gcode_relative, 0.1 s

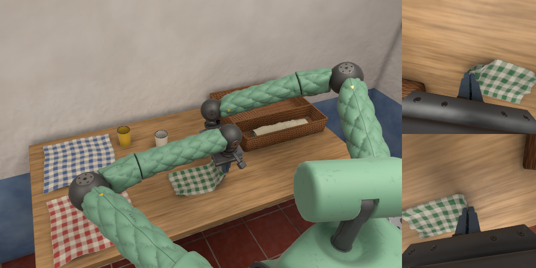R 731 -122 75, -19 -5 -98, -15 -99 8, 3. L 634 -108 75, 16 -11 -98, 16 98 -8, 2. Base. Camera -130 466 1019, 67 -40 -63, -48 -87 4

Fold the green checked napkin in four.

T1 G91 G1 X0.6 Y4.2 Z3.0 A0.0 B0.0 C0.0 S0.8
T2 G91 G1 X0.6 Y4.5 Z3.2 A0.0 B0.0 C0.0 S1.5
